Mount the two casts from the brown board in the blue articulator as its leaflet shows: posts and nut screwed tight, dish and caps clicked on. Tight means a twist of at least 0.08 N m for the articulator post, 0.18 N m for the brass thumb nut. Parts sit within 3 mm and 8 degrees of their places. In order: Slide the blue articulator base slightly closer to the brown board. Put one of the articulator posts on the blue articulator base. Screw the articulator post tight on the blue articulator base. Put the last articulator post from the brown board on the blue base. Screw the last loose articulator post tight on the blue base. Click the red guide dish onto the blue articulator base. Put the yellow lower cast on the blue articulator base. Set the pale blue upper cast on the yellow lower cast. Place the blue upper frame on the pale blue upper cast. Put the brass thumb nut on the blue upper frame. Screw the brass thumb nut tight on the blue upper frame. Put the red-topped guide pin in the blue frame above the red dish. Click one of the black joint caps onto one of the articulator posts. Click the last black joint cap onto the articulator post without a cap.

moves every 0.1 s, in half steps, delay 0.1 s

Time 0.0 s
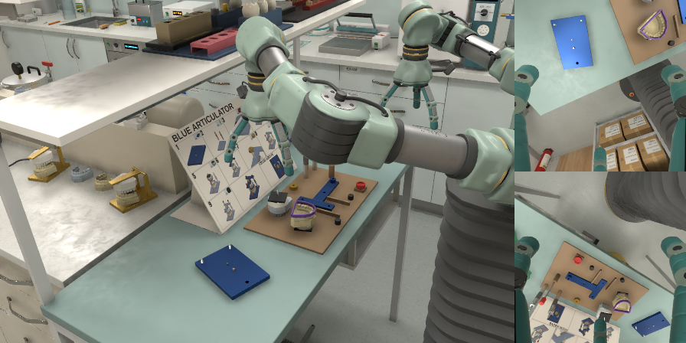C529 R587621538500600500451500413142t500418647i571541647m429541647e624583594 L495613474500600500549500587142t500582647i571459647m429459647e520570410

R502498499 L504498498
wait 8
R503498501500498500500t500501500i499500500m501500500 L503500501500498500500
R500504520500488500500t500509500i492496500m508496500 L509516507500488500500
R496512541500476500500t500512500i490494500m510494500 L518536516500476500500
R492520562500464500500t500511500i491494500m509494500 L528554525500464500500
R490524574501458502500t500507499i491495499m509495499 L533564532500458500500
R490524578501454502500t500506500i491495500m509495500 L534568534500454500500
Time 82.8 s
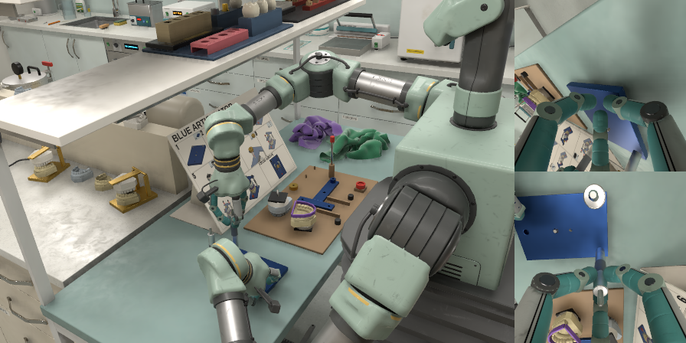C529 R472664489500600500470500595009t500488645i511506646m489507645e529587526 L488683454527574561469567432011t500513646i512493646m488494647e492668357

R504498501500634500500
R504498501501634501500
R504498501500634500500
R503498500500636500500
R503498500500636500500
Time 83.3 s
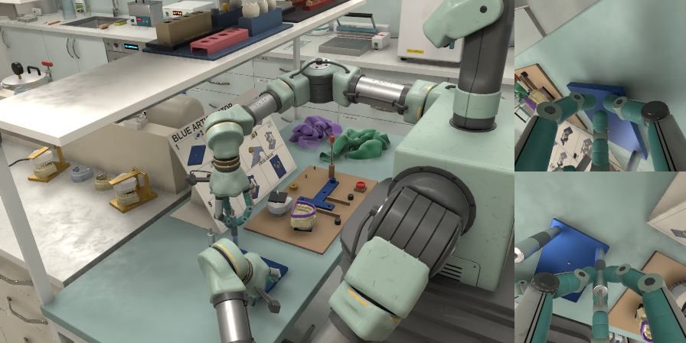C529 R472664489500600501566499575009t500488645i511506646m489507645e530591527 L488683454527574561469567432011t500513646i512493646m488494647e491669357

R503498500500636500500
R503498500501634501500e500532503
R503498500500634500500
R503498500500636500500
R503498500500636500500
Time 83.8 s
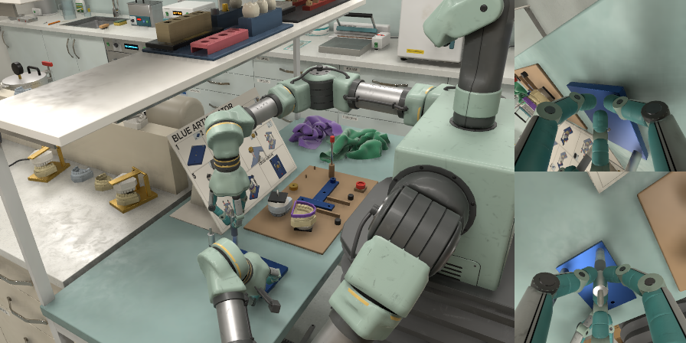C529 R472664489500600500598500482009t500488645i511506646m489507645e530597528 L488682454527574561469567432011t500513646i512493646m488494647e491668357

R503498500500636500500 Lt500515506
R503498500500634500500
R503498500500634500500
R503498500500634500500
R503498500500636500500
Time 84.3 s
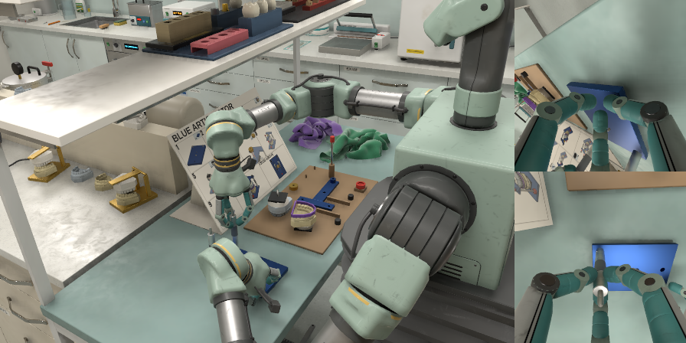C529 R472664489500600500534500406009t500488645i511506646m489507645e530602528 L488682454527574561469567432011t500513646i512493646m488494647e492668357

R501498499500636500500
R501498499500636500500
R501498499500634500500
R501498501500634500500e499540490
R501498501500634500500
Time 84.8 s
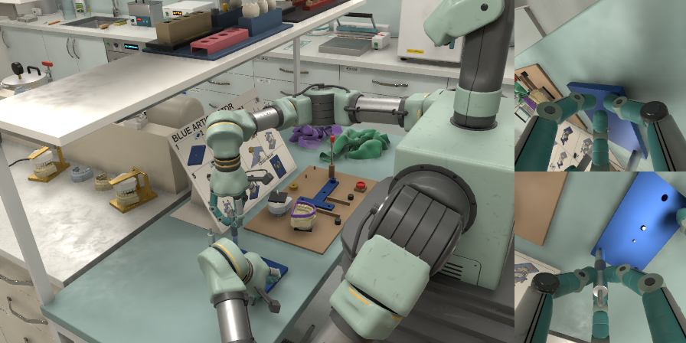C529 R472664489500600499437500423009t500488645i511506646m489507645e531609528 L488682454527574561469567432011t500513646i512493646m488494647e491668357

R501498501500610500500
R501498501500566500500
R501498501500526500500 Lt500515505
hold
hold
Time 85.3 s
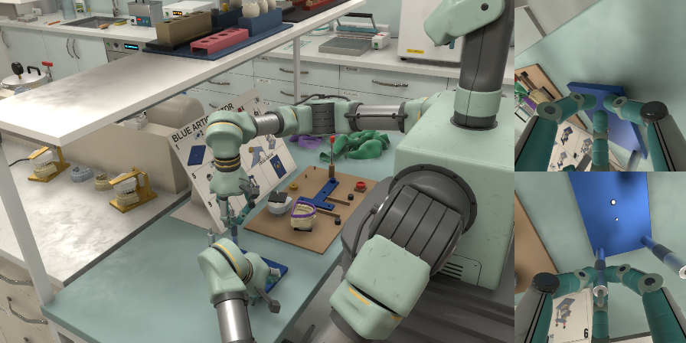C529 R472664489500600499402500482009t500488645i511506646m489507645e531615526 L488682454527574561469567432011t500513646i512493646m488494647e492668357

hold
Rt500509495i487493492m512493493
Rt500500501i499500500m501500500
Rt500499500i501501500m499501500
Rt500498500i502501500m498501500
Rt500497499i503502499m497502499
Rm497502500
Rt500498500m498501500
Rt500498501i503502501m498501501
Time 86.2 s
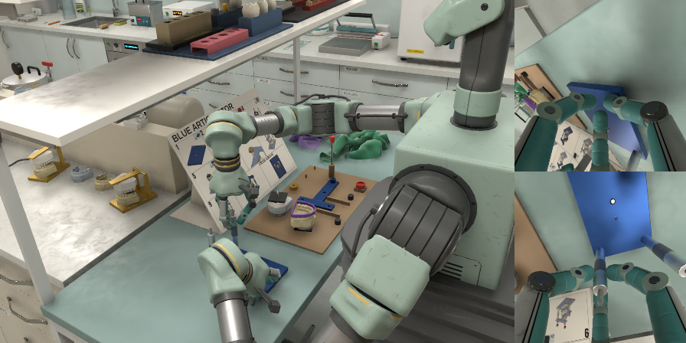C529 R472664489500600499402500482018t500483645i515508645m485509645e531615526 L488683454527574561469567432011t500513646i512493646m488494647e492668357

R503498500500476500500t500497501m498501501
R503498500500432500500m498501501
R503498500500392500500m498501501
R503496500500370500500t500499500i501501500
R503498500500366500500
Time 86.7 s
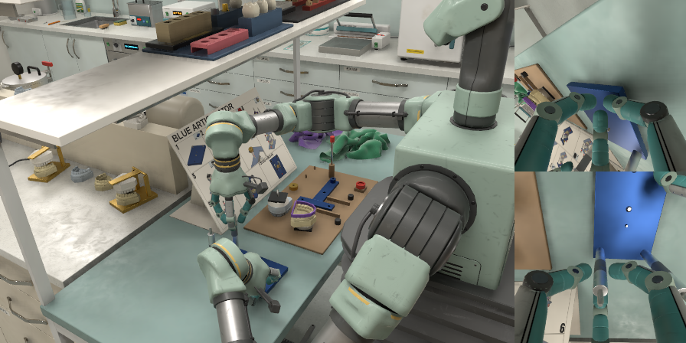C529 R472664489500600500418500443024t500480646i517510646m483510646e531612527 L488683454527574561469567432011t500513646i512493646m488494647e492668357

R503496500500366500500
R503498500500366500500
R503496500500366500500
R501498501499364501500
R501496501499364501500 Lt500516504
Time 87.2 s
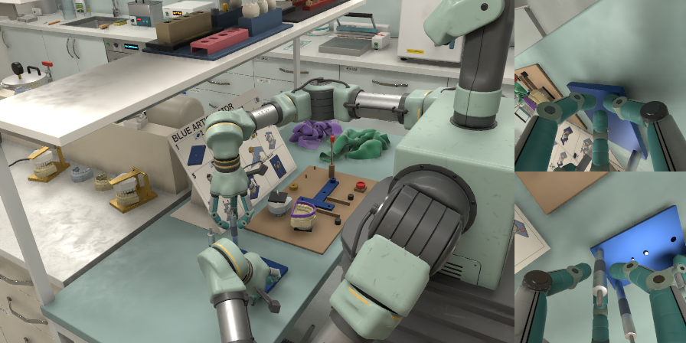C529 R472664489501600500507500400025t500479646i518510646m482511647e530604528 L488683454527574561469567432011t500513646i512493646m488494647e492668357

R503498500500366500500
R503496500500366500500e496480496
R501498499500366500500
R501498499500364500500 Lt500515506
R503498500500366500500
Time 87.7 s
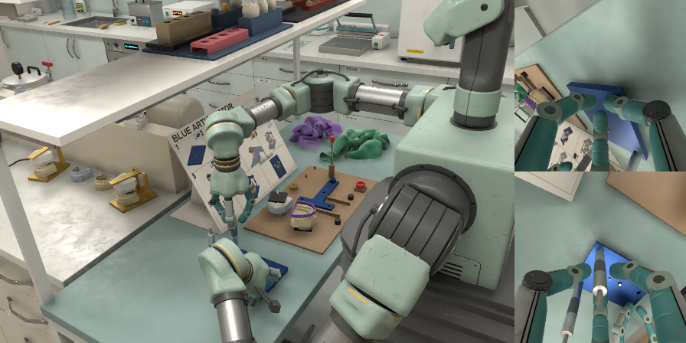C529 R472664489500600500589500455025t500479646i518510646m482511647e530598528 L488683454527574561469567432011t500513645i512493646m488494647e492668357

R503496500500366500500
R503496500500366500500 Lt500515506
R503496500500364500500
R503498500500364500500
R501498501499366499500
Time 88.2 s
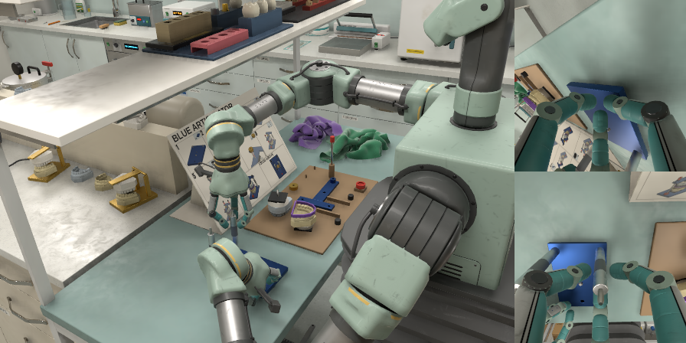C529 R472664489500600501584499553025t500479646i518511646m482511647e530592527 L488683454527574561469567432011t500513646i512493646m488494647e492668357

R501498501500366500500 Lt500515506
R501498501500366500500
R503498500499366501500
R503496500499366499500
R504498501499366499500
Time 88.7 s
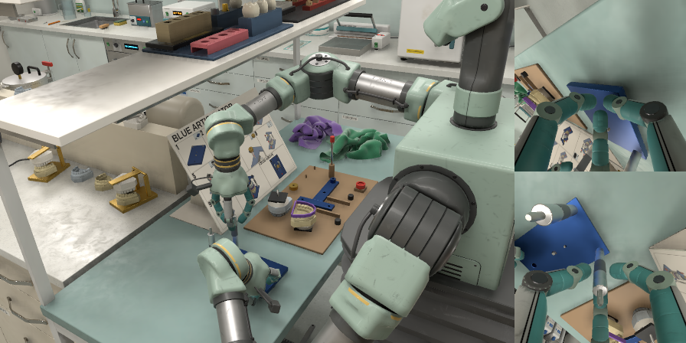C529 R472664489500600501508499600025t500479646i518511646m482511647e529588526 L488682454527574561469567432011t500513646i512493646m488494647e492668357

R503496500500364500500
R501498501500364500500e500494497
R503498500500364500500 Lt500515505
R501498501500390500500
R503498500500434500500
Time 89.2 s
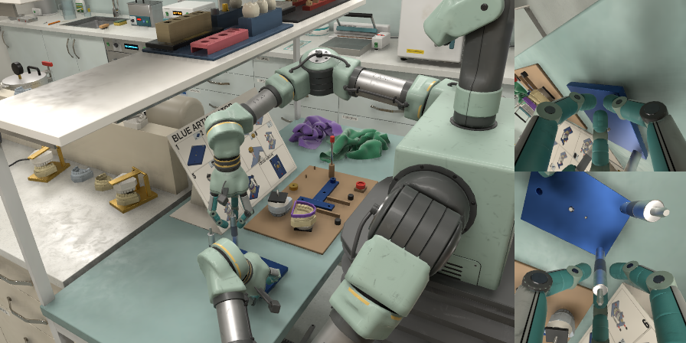C529 R472664489500600500413500550025t500479646i518511646m482511647e529585525 L488682454527574561469567432011t500513646i512493646m488494647e492668357

hold
hold
hold
Rt500503500i497498500m503498500
Rt500504500m504497500
Rt500504500i496498500m504497500
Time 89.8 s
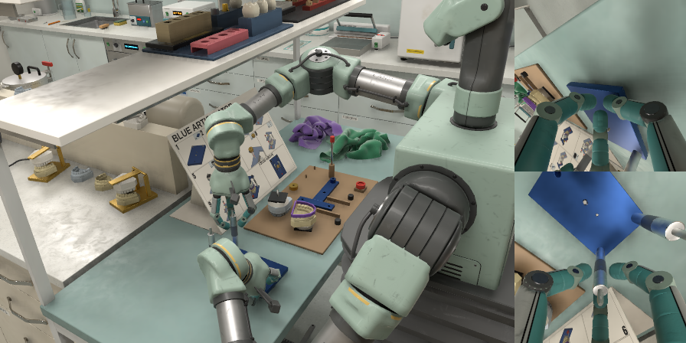C529 R472664489500600500405500532023t500481646i517510646m483510647e529585525 L488683454527574561469567432011t500513646i512493646m488494647e492668357

Rt500504500i496498500m505497500
Rt500504500i496498500m504498500
Rt500504500i496498500
Rt500504498i494496497m508496496
Rt500509495i488493492m514492491
R501498501500506500500t500512493i485491489m517490488
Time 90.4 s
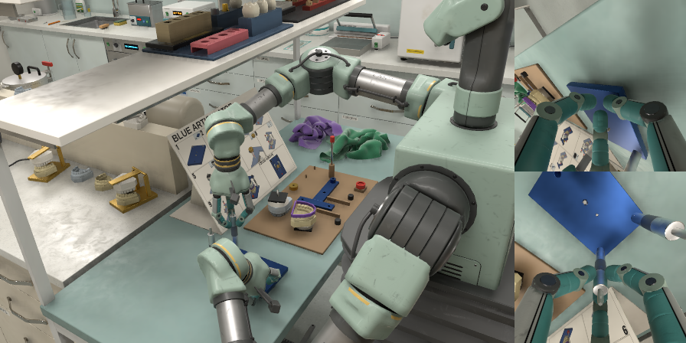C529 R472664489500600500405500533012t500486647i512507647m488507647e529585525 L488683454527574561469567432011t500513646i512493646m488494647e492668357

R501498501500542500500i485492490
R503498500499584501500t500512493i484492490m517490489 Lt500516504
R503498500499616501500
R503498500500626500500
R503498500500626500500t500514492i482490488m519488487
